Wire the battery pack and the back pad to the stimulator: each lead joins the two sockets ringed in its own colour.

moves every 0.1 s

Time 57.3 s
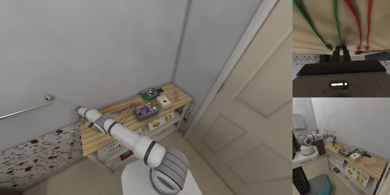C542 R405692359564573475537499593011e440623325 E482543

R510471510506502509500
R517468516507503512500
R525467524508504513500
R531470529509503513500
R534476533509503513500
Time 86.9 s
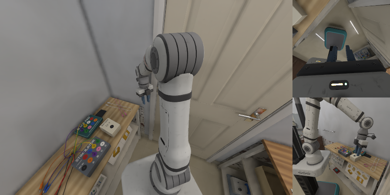C542 R500627370510599486583500556028e515520303 E482543

hold
hold
hold
hold
B500500500
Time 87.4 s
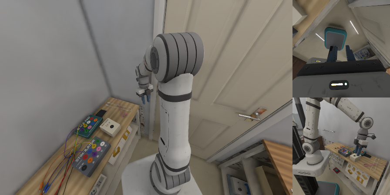C542 R500627370510599486583500556028e515520303 E482543

R500504500e500504500
R500511500e500511500
R500518500e500518500
R500524500e500522501
R500527499e499523502
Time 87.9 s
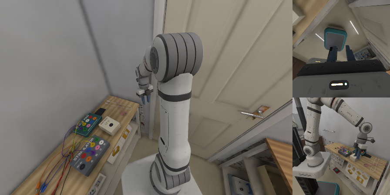C542 R500628370510599486583500556028e514519303 E482543

R500525500e500522501
R500523500e500522501
R500521500e500522500
R500521500e500522499
R500521500e500522499
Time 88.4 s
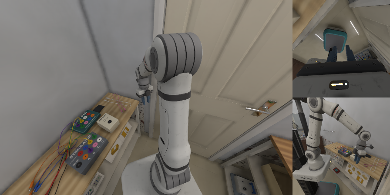C542 R500629370510599486583500556028e514520304 E482543

R500521500e500522500
R500521500e500521500
R500520500e500521500
R500519500e500521499
R500514500e501520496
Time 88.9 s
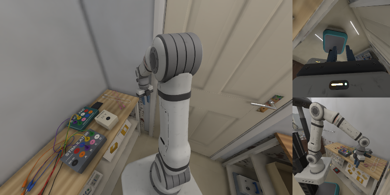C542 R500628370510599486583500556028e514519303 E482543

R500508500e501512497
hold
R500500500
hold
hold
E504500
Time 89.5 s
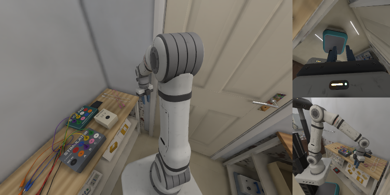C542 R500627370510599486583500556028e515520303 E482543

E520500
E549500
E583500
E615500
E637500
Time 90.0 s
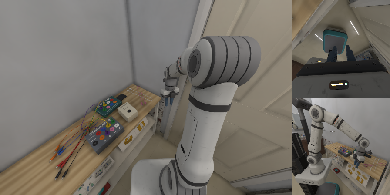C542 R549627361505599483597500524028e540520293 E502543

E648500
E645500
E630500
E603500
E568500
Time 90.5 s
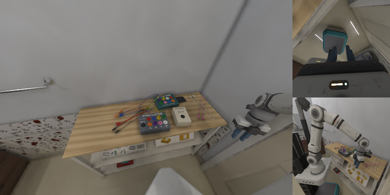C542 R623627298493599484590500457028e573520251 E541543

hold
hold
hold
hold
hold
hold
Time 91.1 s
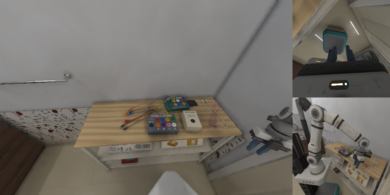C542 R629627288492599485587500450028e574520245 E546543

R499502508498500501492
R498505517496500502500
R498508529494500503500
R497509537493500505500
R496510544492500505500
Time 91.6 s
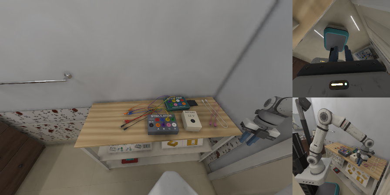C542 R628630301486596476587500450020e580525255 E546543

R495510548491500505500
R494509549491501505500
R495509549492501505500
R495511548492500505500
R495513548492500505500
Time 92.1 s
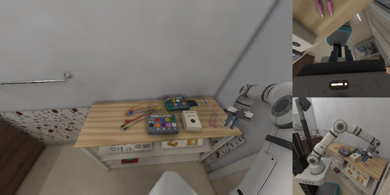C542 R625635326478589461586499450020e589541279 E546543

R494516548491500505500
R495518545491500505500
R495523539492501505500
R496526532492501505500
R498525520493500505500
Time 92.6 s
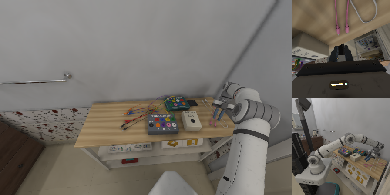C542 R623646347470580448586499449020e595570300 E546543

R499521509494500504500
R499511502
R499504500
R500500500
hold
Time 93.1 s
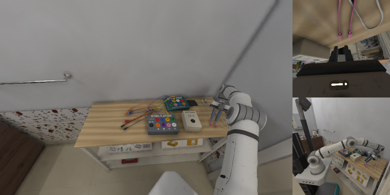C542 R623651348468577445586500449020e597580304 E546543

R500502500500500500508
R500513500500501500500
R499524500500502500500
R500526500
R500520500
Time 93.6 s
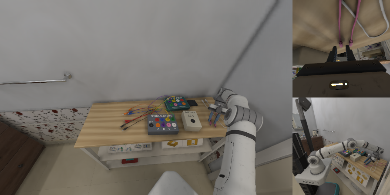C542 R623660348466576445585500447028e597584305 E546543

R500512500
R500508500
hold
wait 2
R500502499500500500473
hold
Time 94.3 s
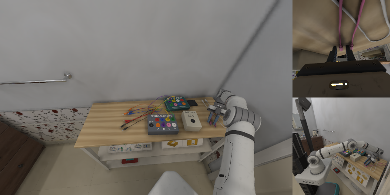C542 R623662348466577445585500447027e598586306 E546543

hold
hold
hold
hold
hold
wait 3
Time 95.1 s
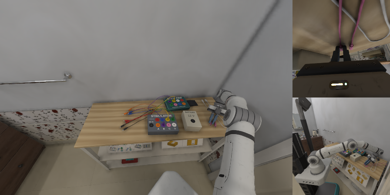C542 R623662348466577445585500447010e598586306 E546543

R499497500503498501500
R499491500506495502500
R497483501510492503500
R496477503514490504500
R493474506515488505500
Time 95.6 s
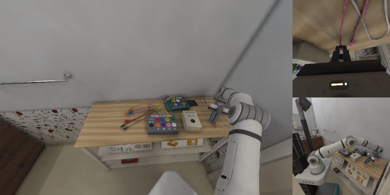C542 R622656349468582453590510457010e596575302 E546543

R489473507515488505500
R486475510515488505500
R484476511515488505500
R483479513515488505500
R481481514515488505500
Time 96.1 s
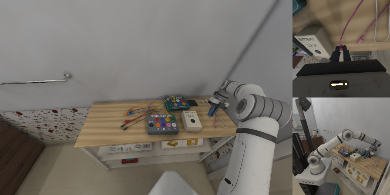C542 R615644354470590469595526483010e590560296 E546543

R480483515515488505500
R478485515515488505500
R478487516515488505500
R478488516515488505500
R477489516515488506500
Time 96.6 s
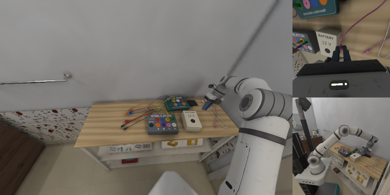C542 R604636362466593487593535512011e584551292 E546543

R476491517515488506500
R476492517516489505500
R476493517516489505500
R476494517515488505500
R476496517515488505500
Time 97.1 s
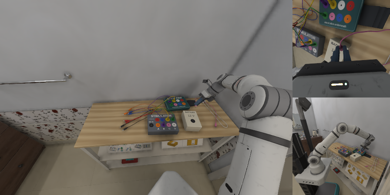C542 R591632371459591505584536542011e579546290 E546543

R476497518515488505500
R476497517515488505500
R475500518515488505500
R475501517515488505500
R476502517516488505500
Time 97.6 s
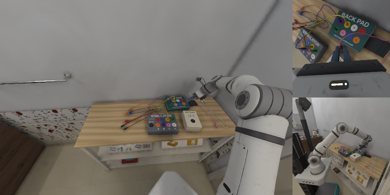C542 R579632381449584518569527567011e577546291 E546543

R476504517516488505500
R476508517515488505500
R477511516515488505500
R481513514515488506500
R485515510515489506500
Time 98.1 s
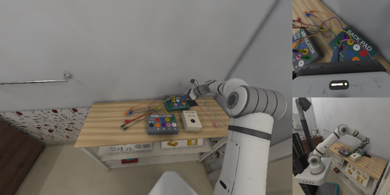C542 R568636389438574527552513585011e576552296 E546543

R491515506513490504500
R496512503511492503500
R499507501506495502500
hold
hold
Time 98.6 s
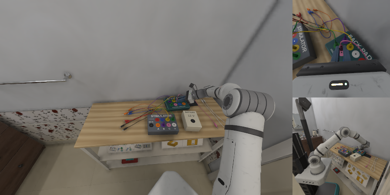C542 R564642391429564529539500592011e577556299 E546543

hold
hold
R499510499
R499518498
R499518499
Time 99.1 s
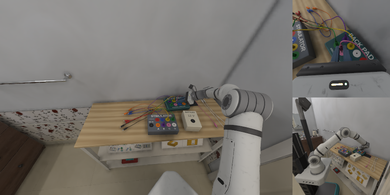C542 R564645391429565529538500592011e578558300 E546543

R500511500
R500505500
R499504500
R499504500
R499505500
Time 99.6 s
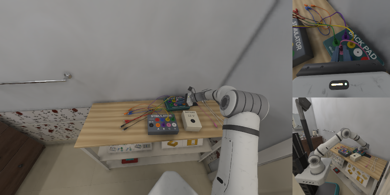C542 R564649391429564530539500592011e578560301 E546543

hold
hold
hold
R500505500
R500509500
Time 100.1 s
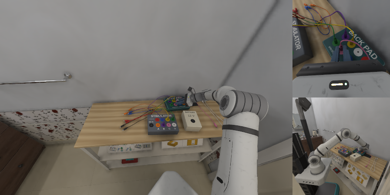C542 R564650391429564530539500592011e578560302 E546543

R500512500
R500513500
R500511500
R500509500
R500506500
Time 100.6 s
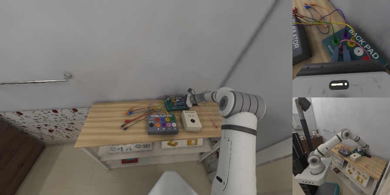C542 R564652391429563530538500592011e579562303 E546543

R500503500
hold
hold
R500502500499500499510
R500502500499500499509
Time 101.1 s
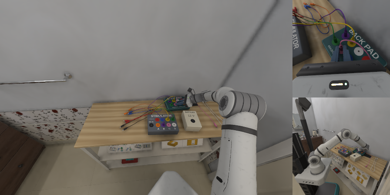C542 R564651391429564530539500592011e579561303 E546543

hold
hold
R505495498499501499500
R513487494496503498500
R522476490493506497500
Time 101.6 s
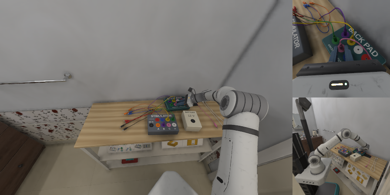C542 R566650390431566529540502591020e579559301 E546543

R528466488489509496500
R531459488486511495508
R530454489485511494500
R527452490485511494500
R525451492485511494500
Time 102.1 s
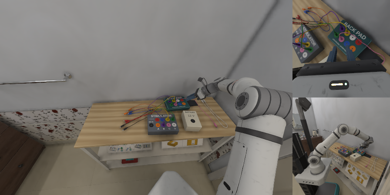C542 R581629384442578524557518580028e580548292 E546543

R524458491485512494500
R523470489485512494500
R523484486485511495500
R523493484485511495500
R523500483486511495500
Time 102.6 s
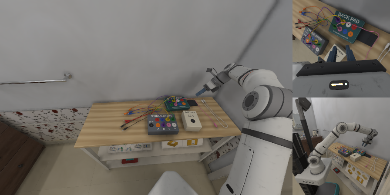C542 R594615377454588512575530559028e580546288 E546543

R523504482486511494500
R523507480485511494500
R523509480485512494500
R523510480485512494500
R523511480485511494500
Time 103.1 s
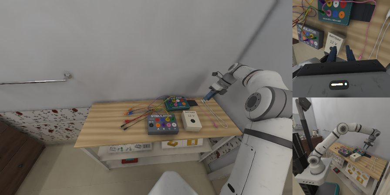C542 R604618368464593499587534536028e583547289 E546543

R523513480485511495500
R523514480486511495500
R522514480486511494500
R522514480485511494500
R522514481485511494500
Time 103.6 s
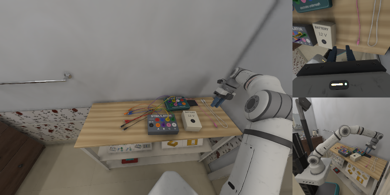C542 R617625357471593479595530506028e588552291 E546543

R521516481485511494500
R519516482485511494500
R517518483485512495500
R516521486486512495500
R513524489485511494500
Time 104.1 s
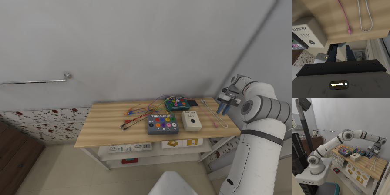C542 R627633349473589462596521481028e594562295 E546543

R509526491485511494500
R506528494485511494500
R504526495487510495500
R502525498489509496500
R501518499492506497500
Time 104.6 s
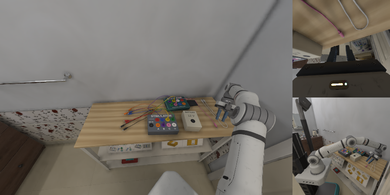C542 R631648345472578445591502458028e599578302 E546543

R500509499
hold
hold
hold
R500500501499497500500
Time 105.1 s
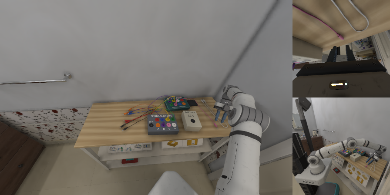C542 R631651345472577442590500456028e599581303 E546543

R500499500499494500500
R499499500498489500500
R499498498497486500500
R499498498497484501500
R500499498497484501500
